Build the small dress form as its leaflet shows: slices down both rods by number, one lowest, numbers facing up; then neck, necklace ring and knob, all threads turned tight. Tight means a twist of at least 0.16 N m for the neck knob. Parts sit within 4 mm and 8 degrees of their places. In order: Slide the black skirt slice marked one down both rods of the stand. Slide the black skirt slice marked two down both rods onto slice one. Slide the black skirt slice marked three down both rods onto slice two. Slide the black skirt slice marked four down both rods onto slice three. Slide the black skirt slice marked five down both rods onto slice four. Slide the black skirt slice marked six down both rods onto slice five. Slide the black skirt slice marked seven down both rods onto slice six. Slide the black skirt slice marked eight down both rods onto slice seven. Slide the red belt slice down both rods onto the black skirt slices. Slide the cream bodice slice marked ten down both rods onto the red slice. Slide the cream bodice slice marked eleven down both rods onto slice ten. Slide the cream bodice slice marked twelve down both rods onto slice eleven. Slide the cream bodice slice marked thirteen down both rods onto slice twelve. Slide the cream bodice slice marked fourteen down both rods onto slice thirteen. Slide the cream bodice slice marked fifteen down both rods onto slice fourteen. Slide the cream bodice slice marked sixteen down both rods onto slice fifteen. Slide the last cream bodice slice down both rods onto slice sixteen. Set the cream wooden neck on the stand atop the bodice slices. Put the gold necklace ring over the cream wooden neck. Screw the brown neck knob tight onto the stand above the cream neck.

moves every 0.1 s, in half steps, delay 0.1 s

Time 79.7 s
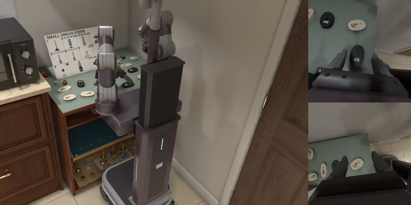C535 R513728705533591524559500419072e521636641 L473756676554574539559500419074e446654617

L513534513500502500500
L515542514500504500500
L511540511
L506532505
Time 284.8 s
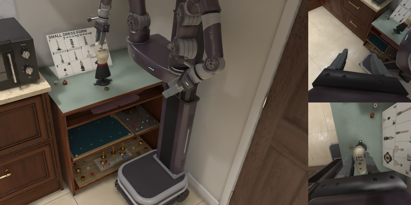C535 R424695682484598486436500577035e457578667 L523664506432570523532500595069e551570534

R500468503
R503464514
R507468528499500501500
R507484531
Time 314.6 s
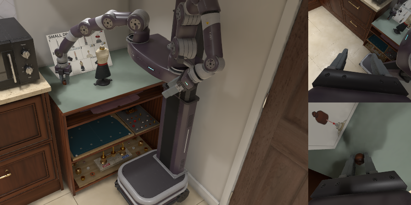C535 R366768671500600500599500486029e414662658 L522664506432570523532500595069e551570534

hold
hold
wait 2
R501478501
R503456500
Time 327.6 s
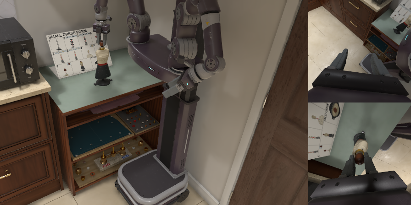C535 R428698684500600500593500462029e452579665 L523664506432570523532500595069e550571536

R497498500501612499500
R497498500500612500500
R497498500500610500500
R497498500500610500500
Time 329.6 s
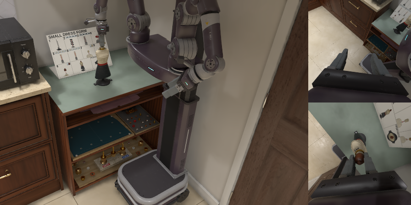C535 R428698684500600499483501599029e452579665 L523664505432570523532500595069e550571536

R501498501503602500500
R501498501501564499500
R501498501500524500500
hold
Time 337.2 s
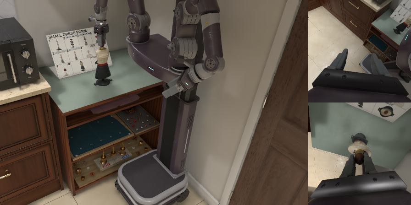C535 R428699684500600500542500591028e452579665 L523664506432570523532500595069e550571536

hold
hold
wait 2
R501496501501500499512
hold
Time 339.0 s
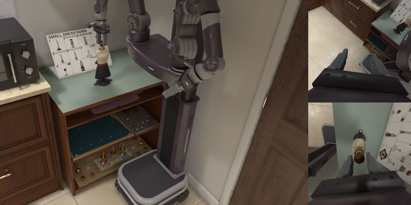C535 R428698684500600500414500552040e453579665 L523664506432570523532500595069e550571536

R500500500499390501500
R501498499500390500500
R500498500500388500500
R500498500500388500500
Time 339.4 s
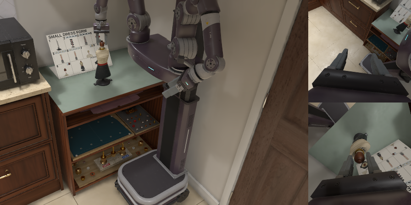C535 R428698684500600500404500472040e453579665 L523664506432570523532500595069e550571536

R500498500500390500500
R501500499499388499500
R501500499499388499500
R500498500500390500500
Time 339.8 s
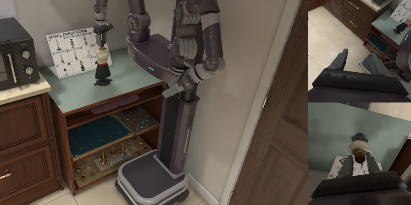C535 R428698684500600500456500410040e453579665 L523664506432570523532500595069e550571536

R500498500499390501500
R501500499499390501500
R500500500500390500500
R500498500500388500500
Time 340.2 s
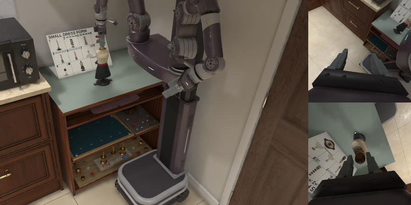C535 R428698684500600500536500407040e453579665 L523664506432570523532500595069e550571536

R500498500500388500500
R501498499500388500500
R501500499500390500500
R500500500499390501500
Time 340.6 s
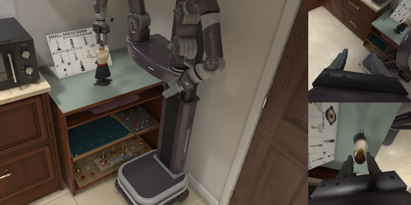C535 R428698684500600500593500464040e453579665 L523664506432570523532500595069e550571536

R500498500499390501500
R500498500500390500500
R501500499500414500500
R500500500500456500500
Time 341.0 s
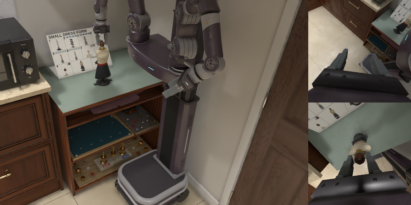C535 R428698684500600500590500544040e453579665 L523664506432570523532500595069e550571536

R500498500
hold
R501498499500502500460
hold
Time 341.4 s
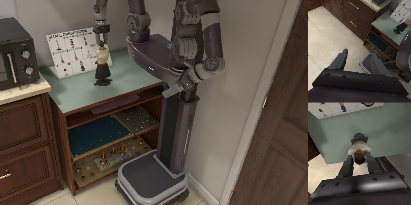C535 R428698684500600500580500560040e453579665 L523664506432570523532500595069e550571536

hold
hold
R501500499500524500500
R501500499500568500500
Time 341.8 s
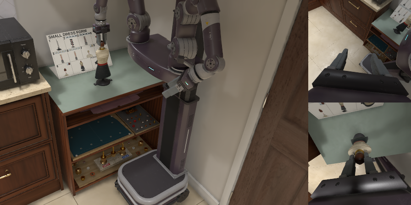C535 R428698684500600500581500559029e453579665 L523664506432570523532500595069e550571536

R501500499500600500500
R500500500500612500500
R500500500500610500500
R500500500501612499500
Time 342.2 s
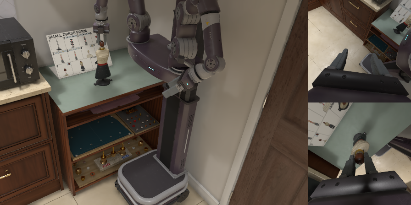C535 R428698684500600500600500490029e453579665 L523664506432570523532500595069e550571536

R499500499501612499500
R499500499501610499500
R497500500500610500500
R497498500500612500500
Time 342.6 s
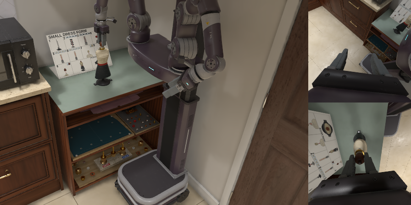C535 R429698684500600500560500420029e453579665 L523664506432570523532500595069e550571536

R497498500501612499500
R496498502500612500500
R496498502501612501500
R496498502501610501500
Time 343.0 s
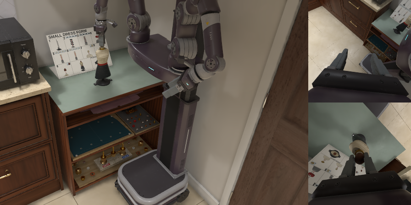C535 R429698684500600500482500402029e453579665 L523664506432570523532500595069e550571536

R497498503501610501500
R496498504503610500500
R496498504501612499500
R497498506503610500500
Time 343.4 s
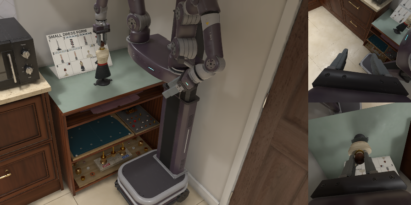C535 R428698684500600499415500447029e453579665 L523664505432570523532500595069e550571536

R497498506503610500500
R499498504503612500500
R499498504503612500500
R500498506501612499500
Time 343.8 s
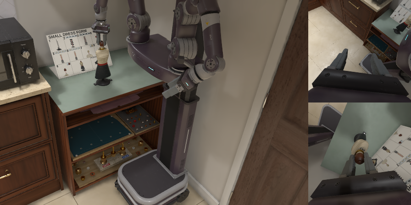C535 R428698684500600500404500527029e453579665 L523664505432570523532500595069e550571536

R500498506501610499500
R502498504501610499500
R502498504501612499500
R502498504501612499500
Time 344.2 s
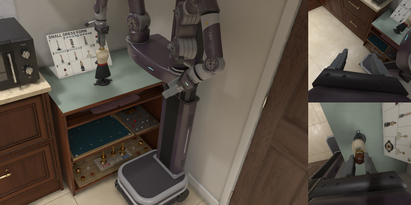C535 R428698684500600499455500589029e453579665 L522664505432570523532500595069e550571536

R503498503501610499500
R503498503501610499500
R503498503501586499500
R503498503501542499500
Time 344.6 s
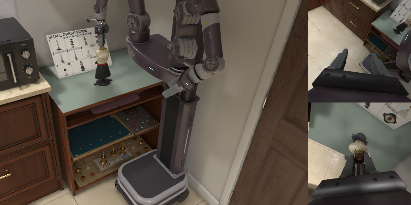C535 R428698684500600499533501594029e453579665 L522664506432570523532500595069e550571536

hold
hold
R501498501501500499511
hold
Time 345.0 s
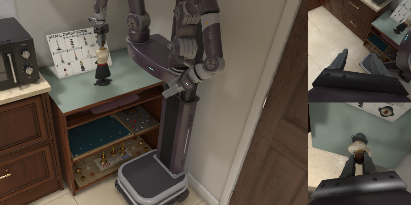C535 R428698684500600499543501591029e453579665 L523664506432570523532500595069e550571536

hold
hold
hold
R500502500
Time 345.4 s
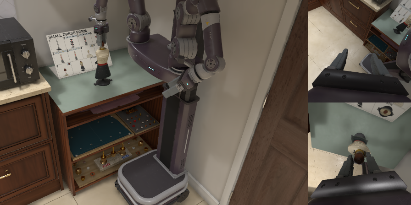C535 R428698684500600500543500590040e453579665 L523664506432570523532500595069e550571536

R501504499500492500500
R501504499500454500500
R500500500499414501500
R500498500499396501500
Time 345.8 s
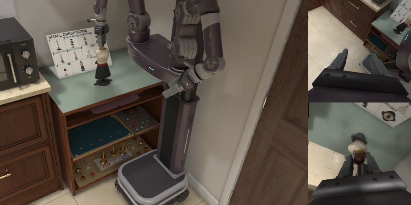C535 R428699684500600500520500598040e452580665 L523664506432570523532500595069e550571536

R500498500500392500500
R501500499500390500500
R501500499499392501500
R500500500499390501500
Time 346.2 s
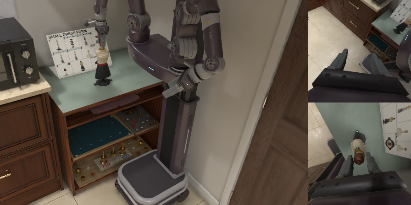C535 R428699684500600500444500583040e452580665 L523664506432570523532500595069e550571536

R500498500500392500500
R500498500500392500500
R501498499499392499500
R501500499499390499500
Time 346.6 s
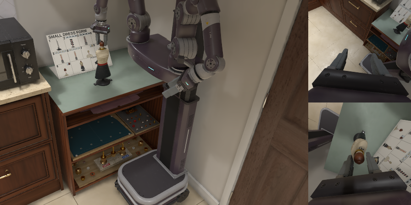C535 R428699684500600500401500516040e453580665 L523664506432570523532500595069e550571536

R500500500499390501500
R500500500499392501500
R500498500500392500500
R500498500500392500500
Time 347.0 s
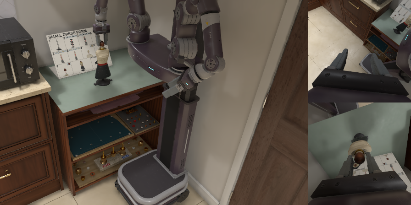C535 R428699684500600500420500439040e453580665 L523664506432570523532500595069e550571536

R500498500500390500500
R501500499500390500500
R501500499500392500500
R500498500500392500500
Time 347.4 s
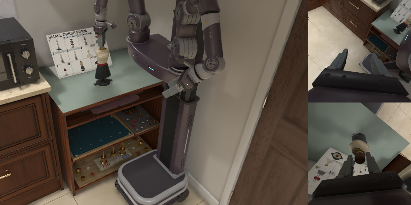C535 R428699684500600500489500401040e453580665 L523664506432570523532500595069e550571536

R500498500500398500500
R500498500500434500500
hold
hold
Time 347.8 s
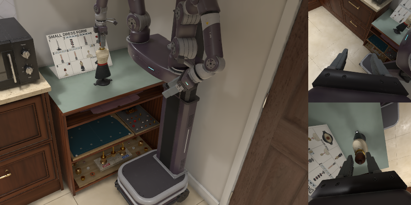C535 R428699684500600500547500412040e453580665 L523664506432570523532500595069e550571536

R501500499500500500460
hold
hold
hold
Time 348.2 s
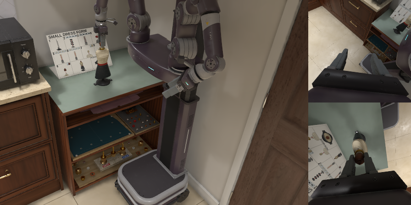C535 R428699684500600500547500412029e453580665 L523664506432570523532500595069e550571536

R499498501500508500500
R499498501500542500500
R499498501500578500500
R499498501500596500500
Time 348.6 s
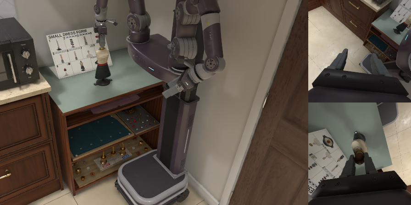C535 R428699684500600500528500404029e452580665 L523664506432570523532500595069e550571536

R499498501500600500500
R499498501501598499500
R499498501501600499500
R499498501501602501500
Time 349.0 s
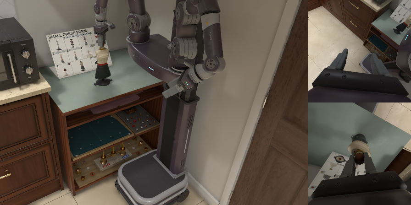C535 R428699684501600500457500409029e452580665 L523664506432570523532500595069e550571536

R499498501501602501500
R500498503501600499500
R500498503501600499500
R500498503503598500500
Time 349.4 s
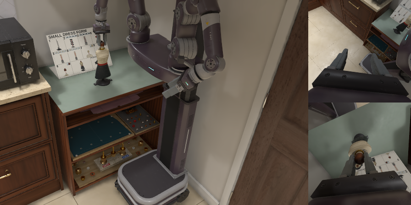C535 R428699684500600499407500462029e453580665 L523664505432570523532500595069e550571536

R500498503503596500500
R500498503500582500500
R500498503500568500500
R500498503501562499500
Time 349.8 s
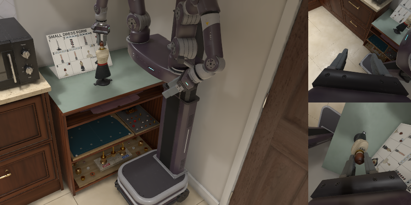C535 R428699684500600499403500525029e453580665 L523664505432570523532500595069e550571536

R500498503501560499500
R500498503500560500500
R499498501500560500500
R497498500500558500500
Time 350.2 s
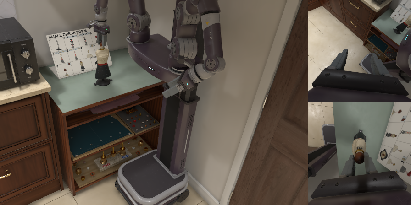C535 R429699684500600500423500564029e453580665 L523664506432570523532500595069e550571536

R497498500503558500500
R497498500503560500500
R497498500500558500500
R499498501500538500500
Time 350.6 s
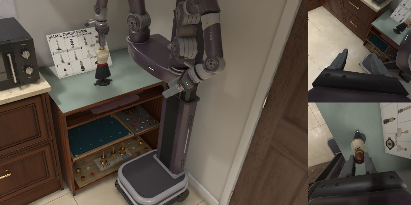C535 R428699684500600500456500590029e453580665 L523664506432570523532500595069e550571536

hold
hold
R499500501
R499500501500502500500
R499500501500512500500
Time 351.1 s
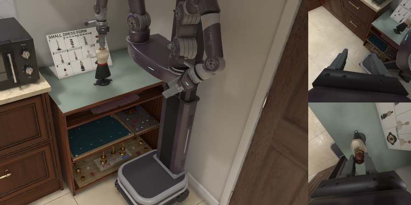C535 R428699684500600500467500594029e453580665 L523664506432570523532500595069e550571536

R499500501500520500500
R499500501500516500500
hold
hold
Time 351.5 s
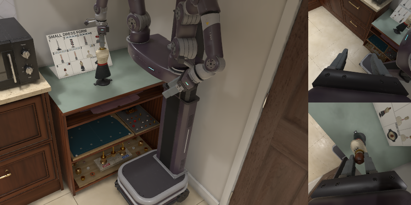C535 R428699684500600500476500597029e453580665 L523664505432570523532500595069e550571536

R499500501500500500521
hold
hold
hold
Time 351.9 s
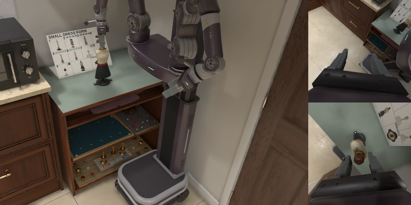C535 R428699684500600500476500597050e453580665 L523664506432570523532500595069e550571536

R501498499
hold
hold
hold
R500480500
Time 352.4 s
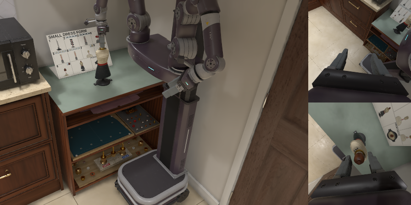C535 R428699684500600500476500597050e453580665 L523664506432570523532500595069e550571536

R500458500
R500438500
R503426494
R510432466500500500500
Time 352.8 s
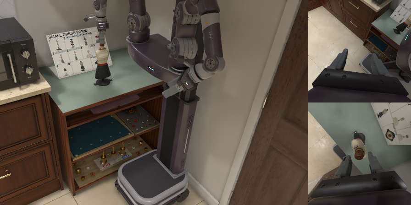C535 R428691684500600500476500597050e457575661 L523664506432570523532500595069e550571536

R518446437
R523466414
R525484409
R520496431
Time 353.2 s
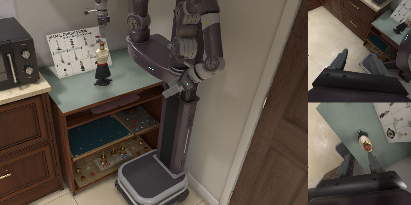C535 R431680673500600501476499597050e467568650 L523664506432570523532500595069e550571536

R514498456e512492481
R511500456e508488486 Le501500496
R513500449e511490483
R510500463
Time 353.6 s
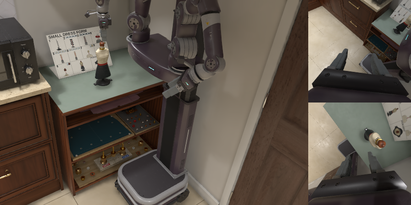C535 R435679660500600501476499597050e472565644 L523664506432570523532500595069e550571535

hold
hold
hold
hold
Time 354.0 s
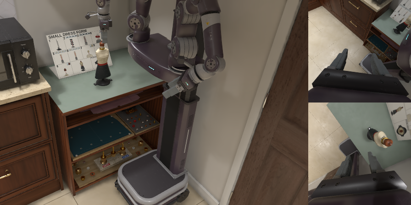C535 R436679655500600500476500597050e473565643 L523664505432570523532500595069e550571535

hold
hold
R497500500
hold
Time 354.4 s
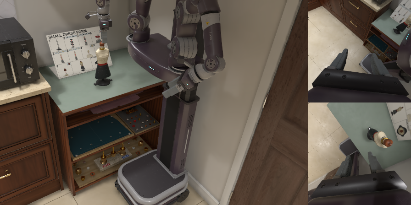C535 R436679655500600500476500597050e473565643 L523664506432570523532500595069e550571535

hold
R500500500
hold
hold
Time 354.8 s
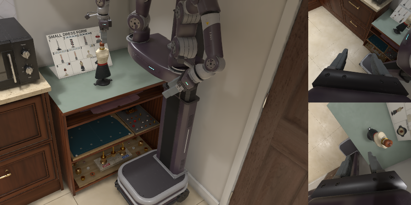C535 R436679655500600500476500597050e473565643 L523664506432570523532500595069e550571535

hold
hold
hold
hold
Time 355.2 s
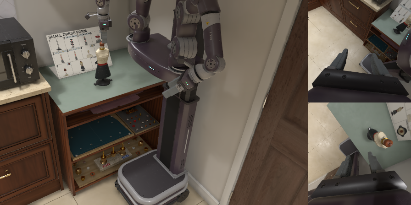C535 R436679655500600500476500597050e473565643 L523664506432570523532500595069e550571535

done
